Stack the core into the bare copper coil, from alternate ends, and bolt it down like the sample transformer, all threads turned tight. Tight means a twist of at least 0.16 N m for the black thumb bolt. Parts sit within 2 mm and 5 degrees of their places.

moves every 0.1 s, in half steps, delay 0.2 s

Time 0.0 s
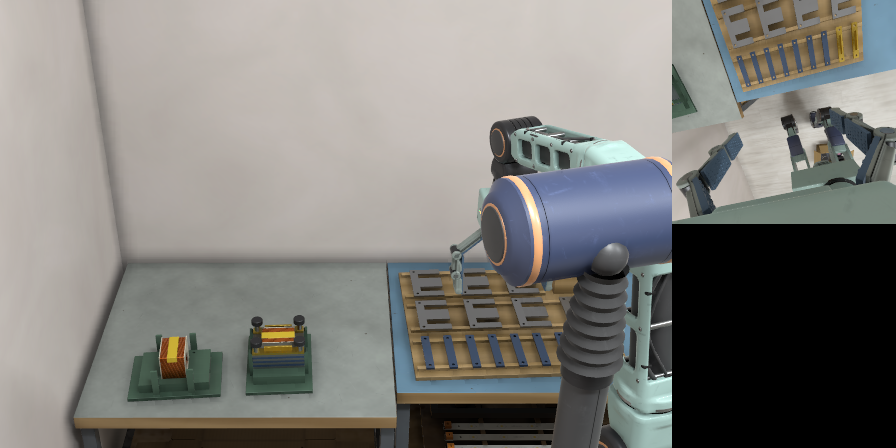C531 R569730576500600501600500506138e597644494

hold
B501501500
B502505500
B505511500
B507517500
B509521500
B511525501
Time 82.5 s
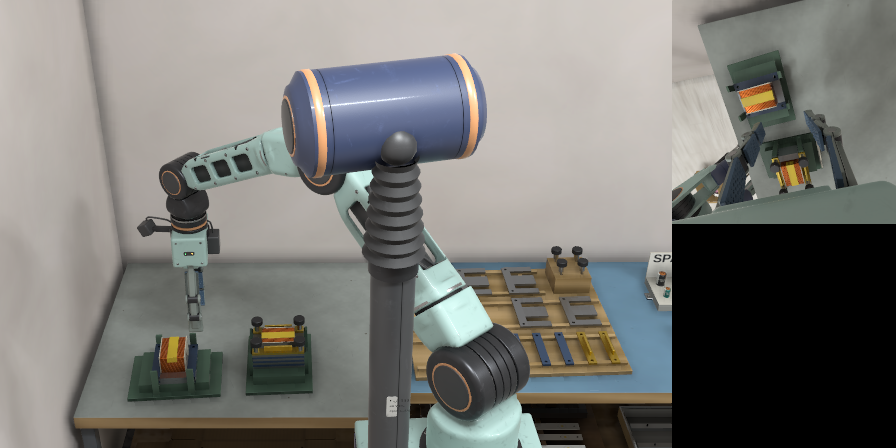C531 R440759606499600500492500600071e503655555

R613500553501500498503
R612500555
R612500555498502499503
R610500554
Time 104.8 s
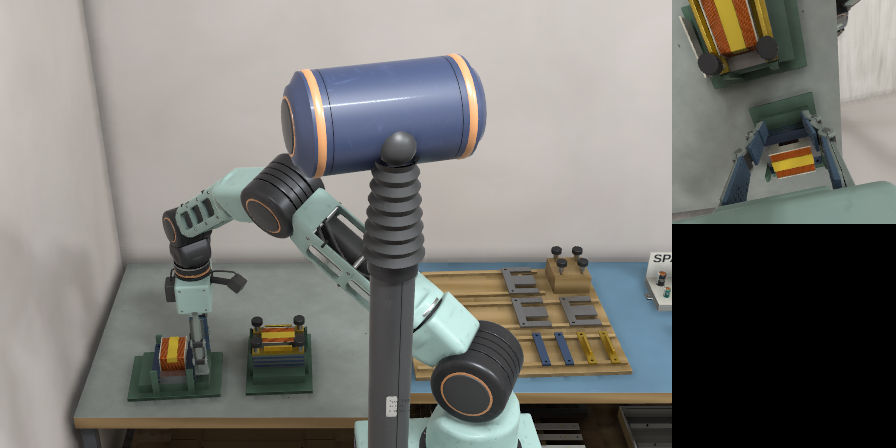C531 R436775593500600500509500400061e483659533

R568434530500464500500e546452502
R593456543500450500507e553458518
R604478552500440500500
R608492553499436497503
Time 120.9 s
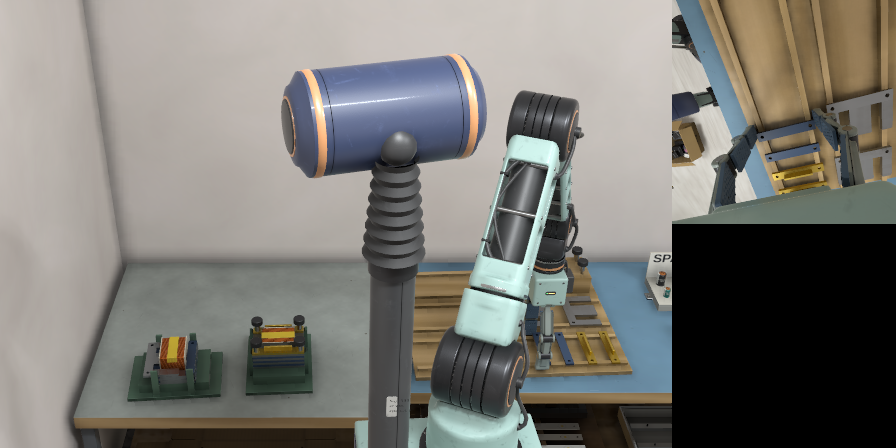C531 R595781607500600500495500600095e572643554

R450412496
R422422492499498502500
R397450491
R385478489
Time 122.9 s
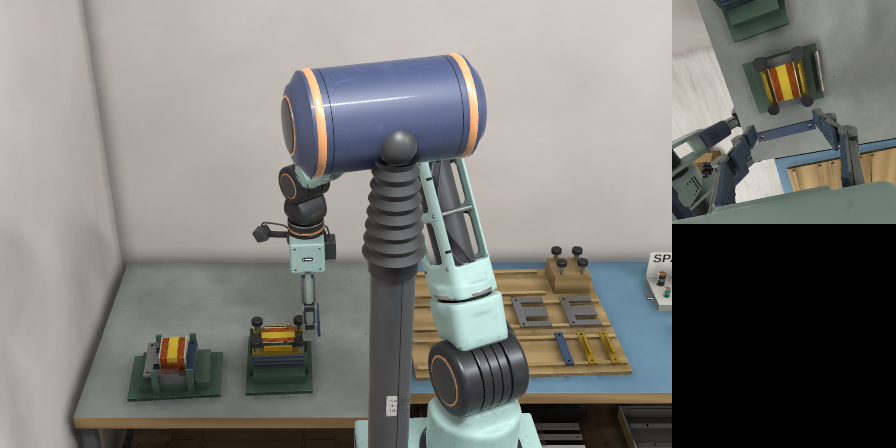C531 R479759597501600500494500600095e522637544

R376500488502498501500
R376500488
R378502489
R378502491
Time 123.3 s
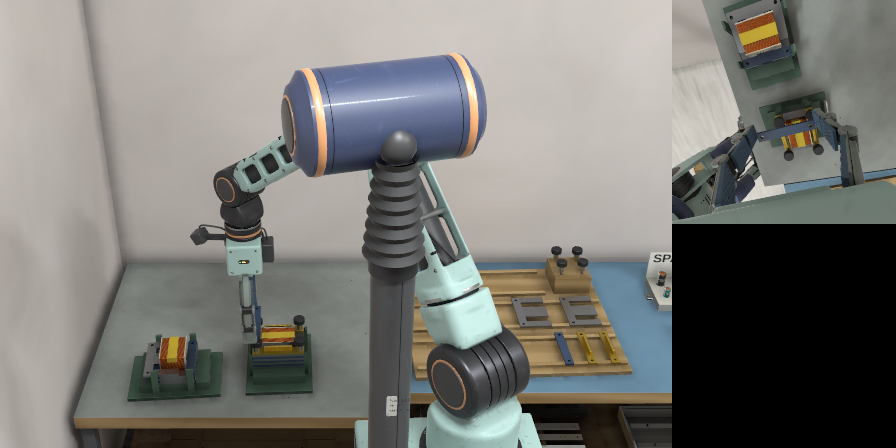C531 R452759594501600500492500600095e508646547

R378502491
R380506489
R395522491501498503500
R417536493
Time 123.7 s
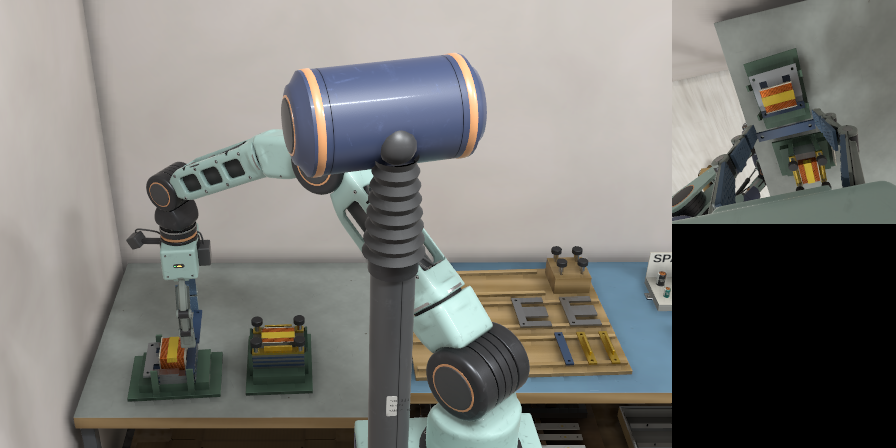C531 R425759592501600500493500600095e492661549

R450538496
R477532500
R495518502
hold
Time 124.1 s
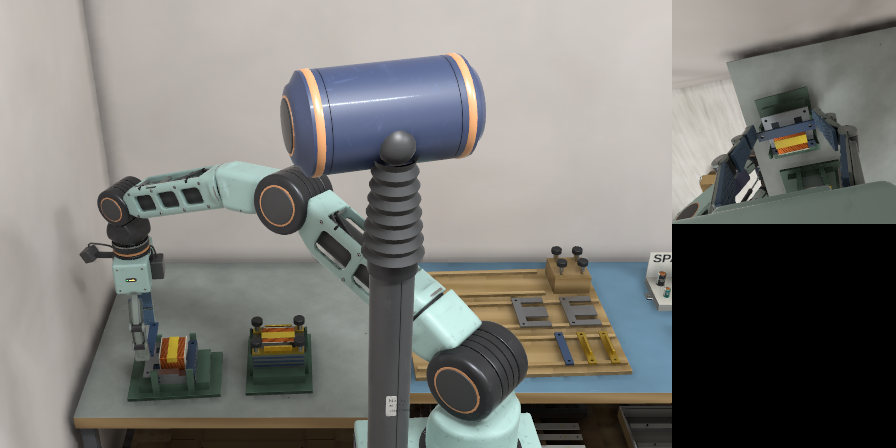C531 R410766591501600500492500600095e483673549

hold
hold
R500510500
R501518498
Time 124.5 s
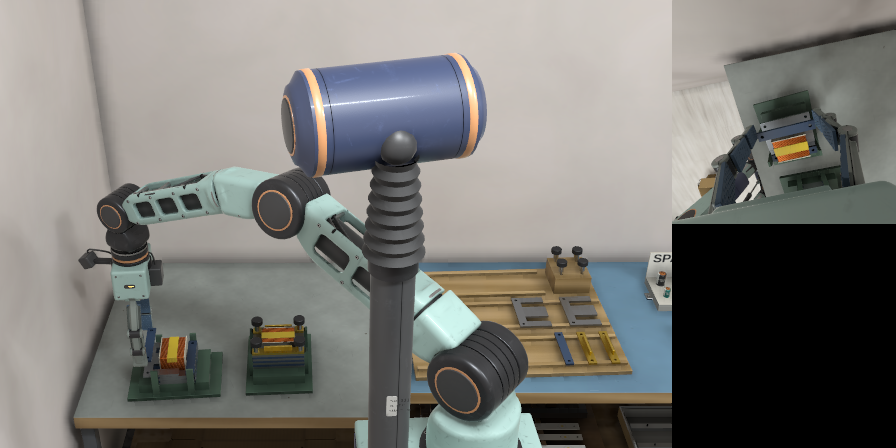C531 R410768591500600500492500600095e483673549

R501524498
R503524499
R502522501
R499516502
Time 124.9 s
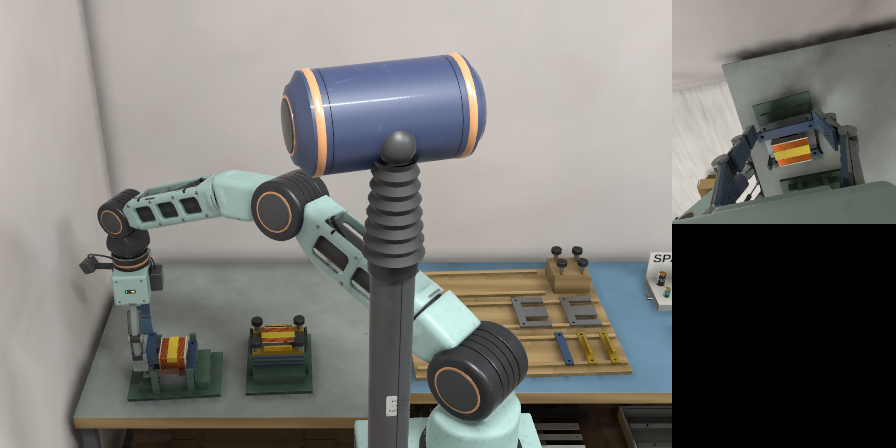C531 R410772591500600500492500600095e482675550

R498510499
R500504500499500502510
R500500500499500502507
hold
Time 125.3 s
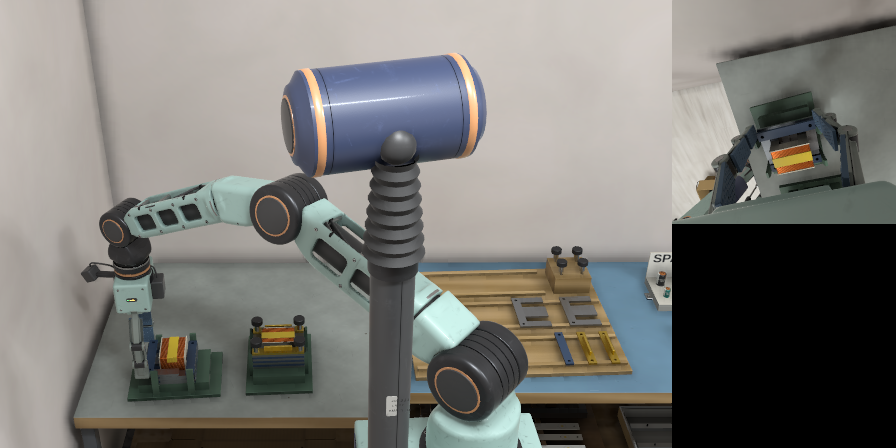C531 R410775591500600500492500600096e482676550

R500500500
hold
hold
R492502499
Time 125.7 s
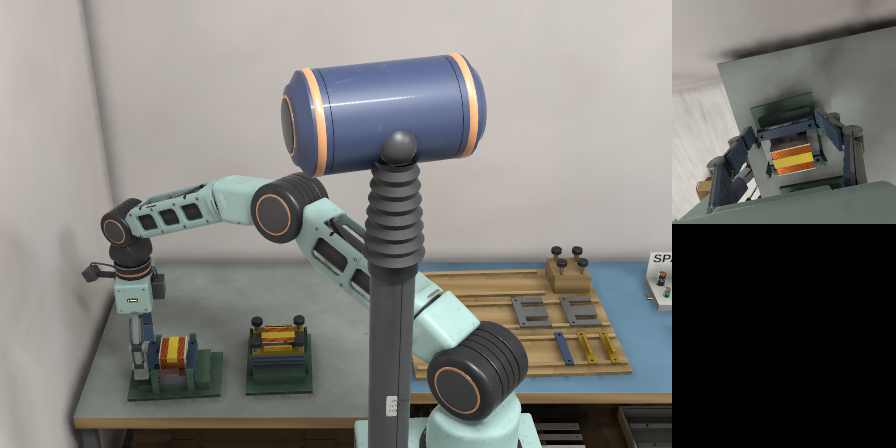C531 R410775591499600500492500600103e482676550

R485502499
R484504498
R485504499
R490502498
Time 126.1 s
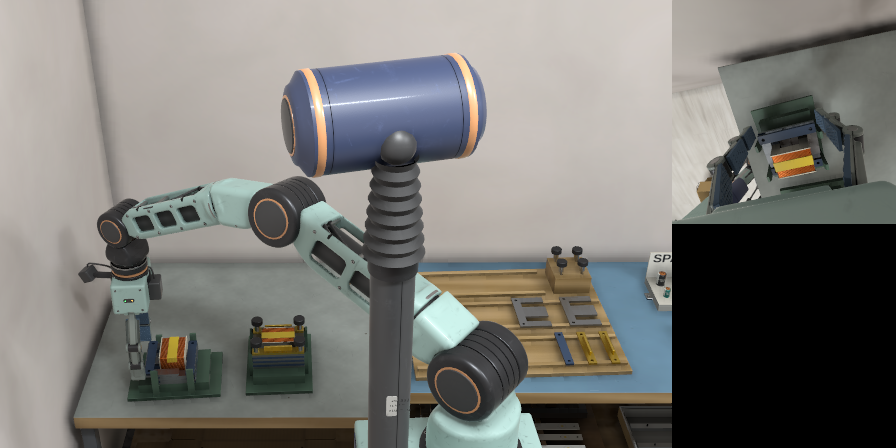C531 R407776591499600500492500600103e481678550

hold
hold
R499500502500500500460
R499500502500500500460
R500500500500500500460
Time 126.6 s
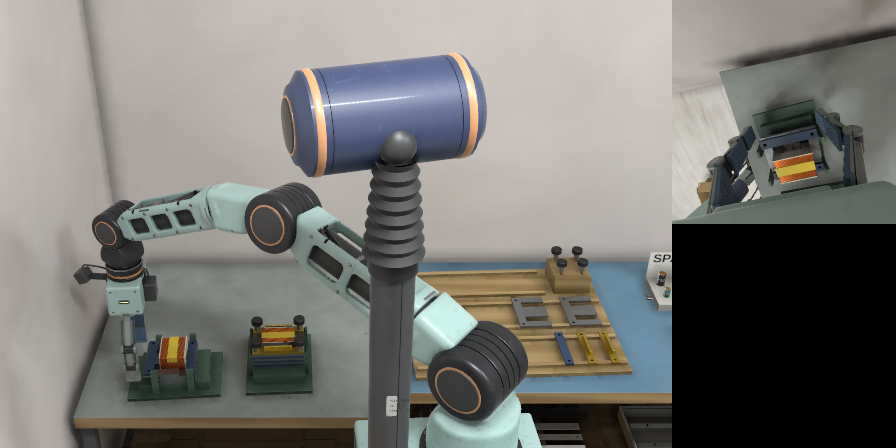C531 R406776590499600500492500600103e480680550

R500500500502500501464
hold
hold
R503500499
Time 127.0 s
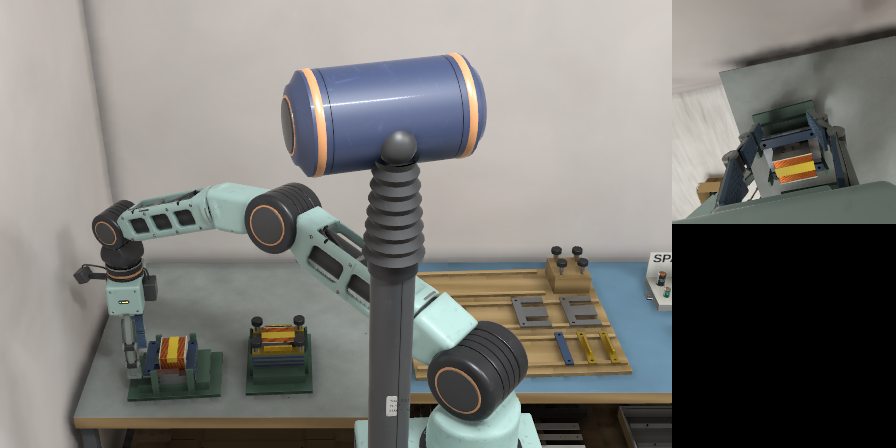C531 R406776591499600501492499600063e480680550

R511500500
R520500503
R520500503
R515500501
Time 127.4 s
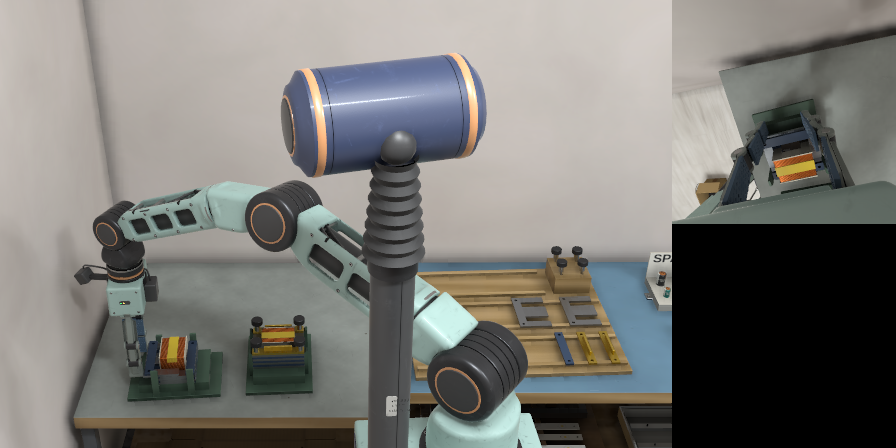C531 R407776591499600501492499600060e481677550

R506500500
hold
hold
R498482499
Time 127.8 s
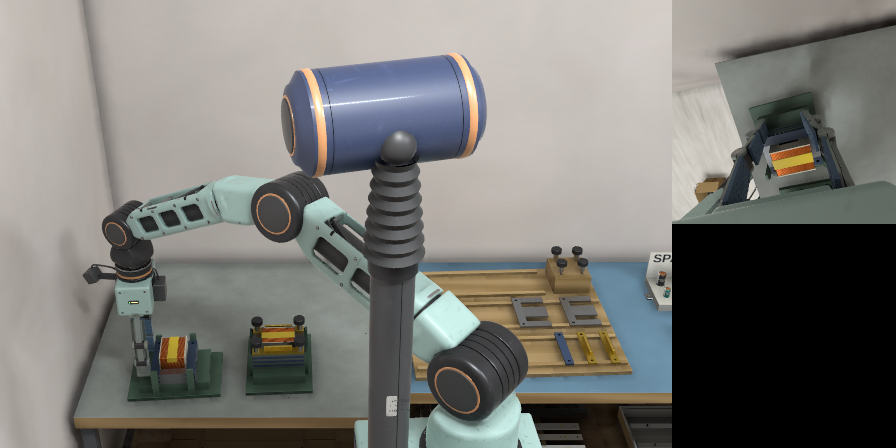C531 R410776591499600501492499600060e482675550

R500460500
R511436504
R531426509498500499504
R567438521
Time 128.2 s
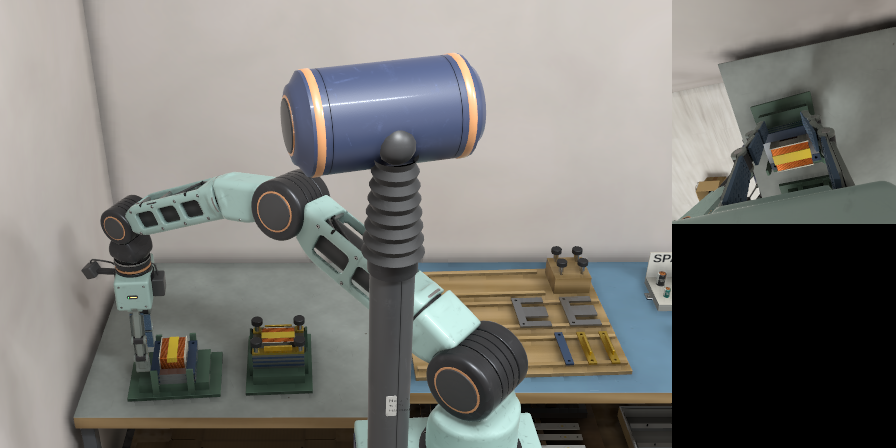C531 R410770591499600501492499600060e484671550

R601464527498500499506
R619484531
R619496530500500500503
R619500530e563448496
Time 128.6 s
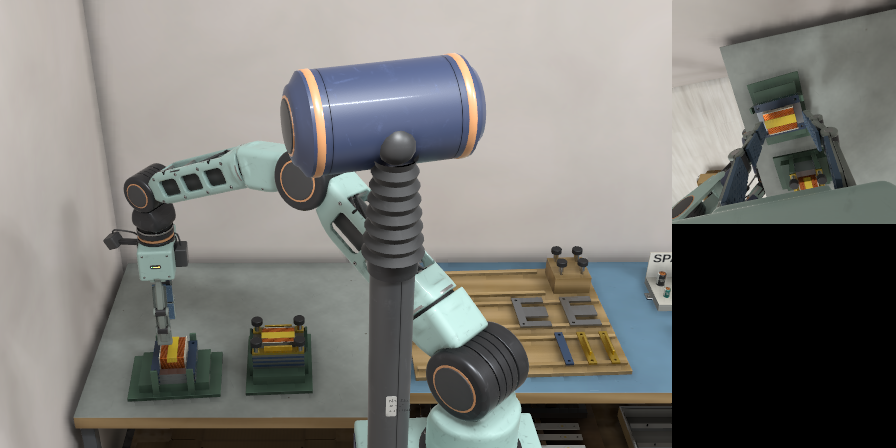C531 R427759596499600500492500600067e498656551

R621500530499502497503
R619500530
R620500532499500497503
R620498532
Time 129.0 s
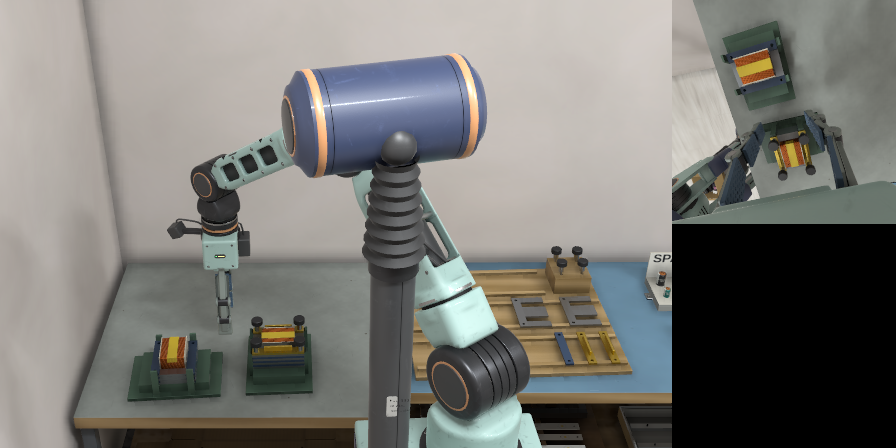C531 R454759602499600500493500600073e513645550

R619500531500502500503
R621500530
R621500530501500498503
R619500531
